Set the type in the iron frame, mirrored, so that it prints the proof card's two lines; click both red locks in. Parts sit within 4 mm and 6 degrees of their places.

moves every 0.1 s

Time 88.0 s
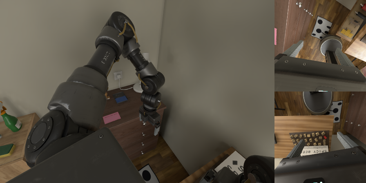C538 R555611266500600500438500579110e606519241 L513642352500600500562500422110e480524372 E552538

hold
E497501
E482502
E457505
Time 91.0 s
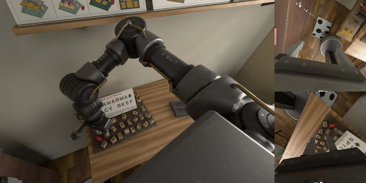C547 R456639312500600499409501542038e495545351 L378639254500600500582500558110e356521221 E465547

R495554543501547500500e514543511
R508550544501536501500e524538514
R522547545501525501500e535534518
R533538543501513501500e541524519
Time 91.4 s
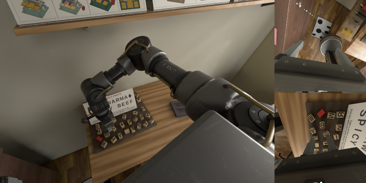C547 R459660330501600500443501582038e504561357 L378639254500600500582500558110e356521222 E465547

R539534538500505501500e541520517
R533527530
R524524521
R512518511
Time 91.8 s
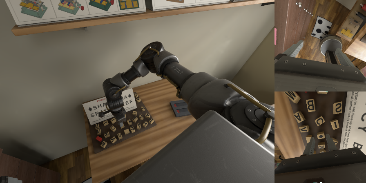C548 R470671342500600499446500584038e517568362 L377639254500600500582500558110e355521221 E465547

R504513504
R501507501
hold
R500500500
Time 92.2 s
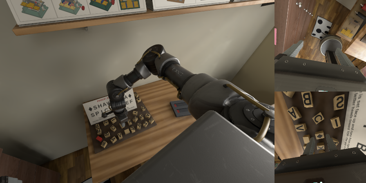C547 R473676344500600500446500584038e519570362 L378639254500600500582500558110e356521222 E465547

hold
hold
hold
R500507499
R500514498500499500500
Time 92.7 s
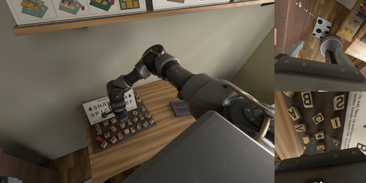C547 R473676344500600500446500584038e519571362 L378639254500600500582500558110e356521222 E465547

R501516498
R500511500
R500507500
R500504500500500500483
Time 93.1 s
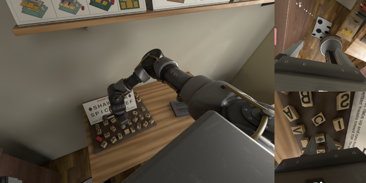C547 R473682343500600500445500584038e518575361 L378639254500600500582500558110e356521221 E465547

hold
R501501500
hold
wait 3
R500494500
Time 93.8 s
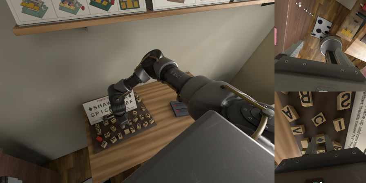C547 R473682343500600500445500584029e518575361 L378639254500600500582500558110e356521222 E465547

R501486500
R504476502500503500500
R511471504500507500500
R528474509499518500500
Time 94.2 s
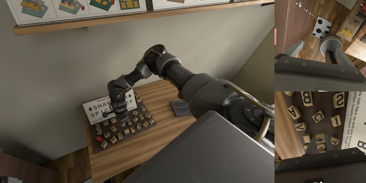C547 R474676344500600500448500585029e521569363 L378639254500600500582500558110e356521222 E465547

R546482515499530499500
R559492520498539499500
R564498522498543500500e570497507
R566501522498544500500e573496502
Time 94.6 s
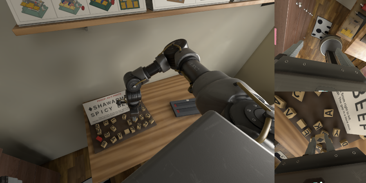C548 R496669351500600498497502600029e545566367 L378639254500600500582500558110e356521221 E465547

R566500522498544500500
R566500521498544500500
R567500521498544500500
R567500522498544501500
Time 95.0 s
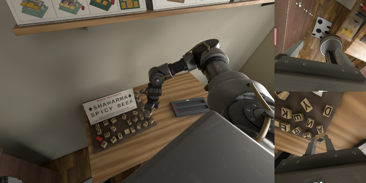C547 R523669360497600496556505583029e575565364 L378639254500600500582500558110e356521221 E465547

R566500523499544501500
R566501523499544501500
R566501522499544501500
R565500522500544502500
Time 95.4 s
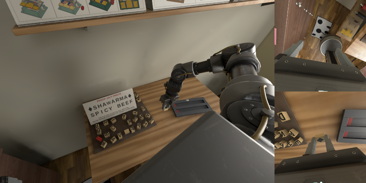C547 R550670369493600497594507533029e600563352 L377639254500600500582500558110e356521221 E465547

R566500522500544502500
R566499522500544502500
R567500523501544501500
R566500522501544501500
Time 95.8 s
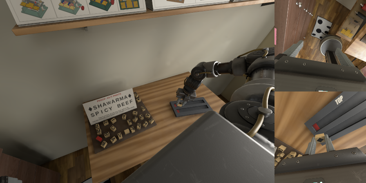C547 R577670378490600503595510471029e615561341 L377639254500600500582500558110e356521221 E465547

R565500522501544501500
R566500522501545501500
R565500522501543501500
R562501521502541501500
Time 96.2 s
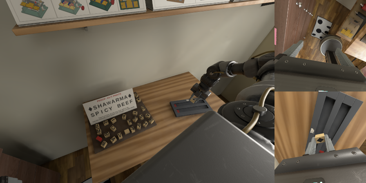C547 R604670387492599509560512421029e620560335 L378639254500600500582500558110e356521222 E465547

R556503519502537500500
R543506514501529500500
R532508511501522500500
R517510506501512499500
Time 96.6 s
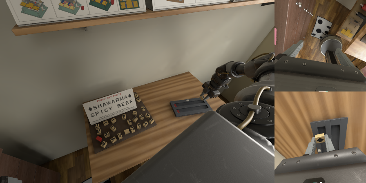C547 R623672394496599513521514403029e619562336 L378639254500600500582500558110e356521221 E465547

R506510502500504499500
R500507500
R499503499500500500500e498500504
Re499497502
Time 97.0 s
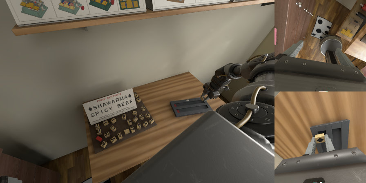C547 R625675394498599514517514402029e617564338 L378639254500600500582500558110e356521221 E465547

hold
hold
R500500500
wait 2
R501505499
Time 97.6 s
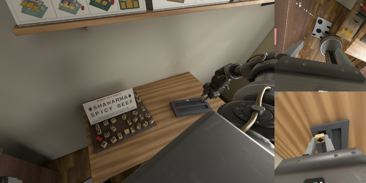C547 R625675394498599514517514402029e617563338 L378639254500600500582500558110e356521221 E465547

R501509498
R502510496
R502508494499500500500
R503507497493500499500
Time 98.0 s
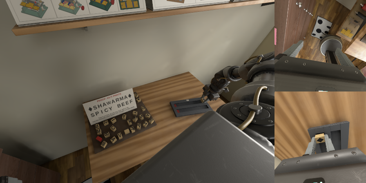C548 R626678393498599514517514402029e616565339 L378639254500600500582500558110e356521221 E465547

R502507501488500498500
R503506501489500497500
R503504501494500498500
hold
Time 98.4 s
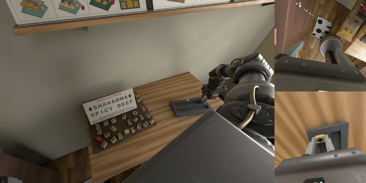C548 R626681393500600500517500401029e608571345 L378639254500600500582500558110e356521221 E465547

L501499499
R503500500 L501499499
hold
R503500501500500499510
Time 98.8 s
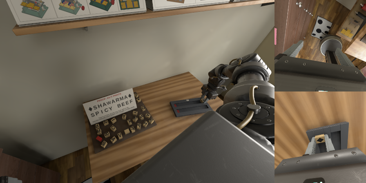C547 R626681394499600500517500401029e607571346 L378639254500600500582500558110e356521222 E465547

R503500500500500499509
R504499500
R502499500
R500498501
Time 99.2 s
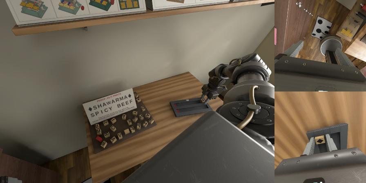C547 R627681393500600500517500401038e607571346 L377639254500600500582500558110e356521221 E465547

R499493501
R498487500
R491482497500498500500
R481480495500494500500
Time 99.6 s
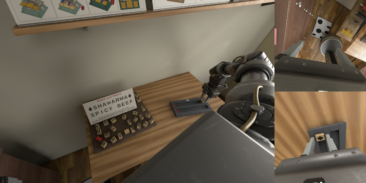C548 R626677393500600500517500401038e609567345 L378639254500600500582500558110e356521221 E465547

R464483491500489500500
R449489487500484499500
R438495485500481499500
R434498484500480499500
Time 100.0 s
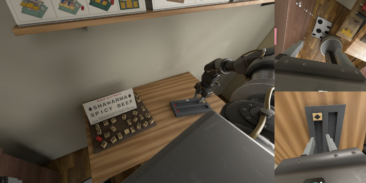C547 R607671389501600501538500407038e614561342 L377639254500600500582500558110e356521222 E465547

R434500483500480499500
R432500483501480499500e486498513
R434500483500480499500
R432500483500480500500
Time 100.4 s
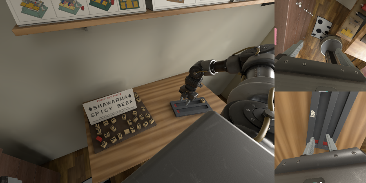C547 R580671382503600502562500422038e608561346 L377639254500600500582500558110e356521222 E465547

R433500483500480500500
R434500483501480499500e464504524
R433500482501480499500e458502526
R433500482501480500500
